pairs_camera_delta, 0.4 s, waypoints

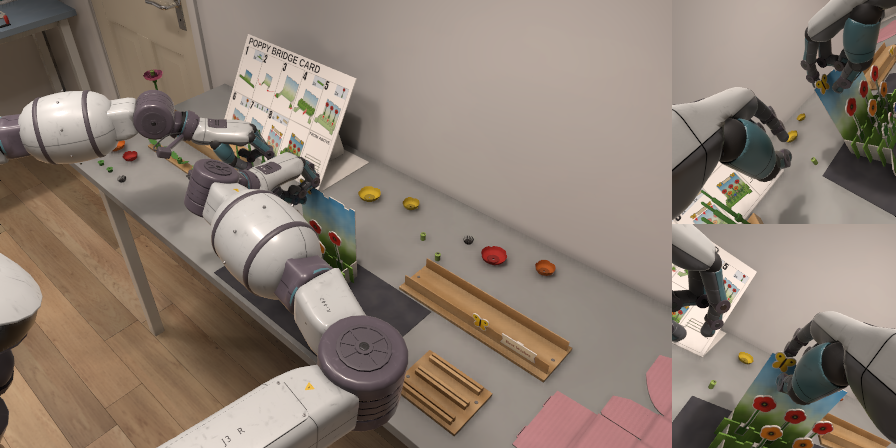R -72 -53 1256, 37 47 80, 66 -74 13, 0, tips 24 59 150, 30 102 154, 9 55 93. L -178 -118 1360, 41 65 63, -89 42 14, 0, tips 24 -60 149, 30 -96 155, 8 -54 93. Base. Camera 922, -4 -77 -64

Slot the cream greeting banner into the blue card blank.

R: position x=+8 y=-12 z=-37 rotation rx=+0.1 ry=+0.6 rz=+0.5 grip=+1 thumb thumb_x=+1 thumb_y=+0 thumb_z=-1 index index_x=+0 index_y=+0 index_z=+0 middle middle_x=+0 middle_y=+0 middle_z=-1 | L: position x=+0 y=+0 z=+0 thumb thumb_x=+0 thumb_y=-1 thumb_z=+0 index index_x=+0 index_y=+0 index_z=+0 middle middle_x=+0 middle_y=+0 middle_z=+0 | base forward=+0 left=+0 turn_left=+0.0
